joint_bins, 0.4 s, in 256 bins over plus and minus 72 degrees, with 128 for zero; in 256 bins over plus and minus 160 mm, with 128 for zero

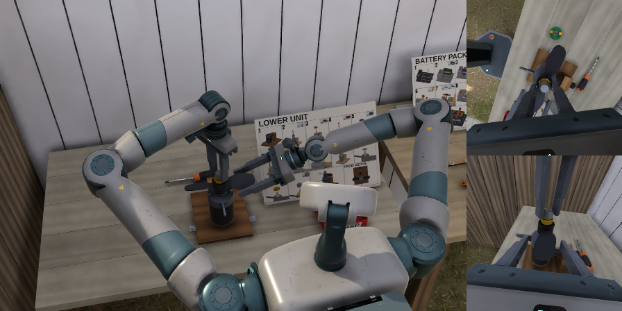R joints 101 37 -114 117 -55 7 -37, 558 62 1035, 12 90 -42, 99 -13 0, 81. L joints 107 32 -90 105 -74 95 -170, 566 126 1090, 0 0 -100, 89 45 0, 39. Torso joints 684. Camera -557 356 2287, 69 -17 -70, -27 -96 -3

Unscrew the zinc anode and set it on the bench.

128 128 128 128 128 128 128 108 128 128 128 128 128 128 128 0 128
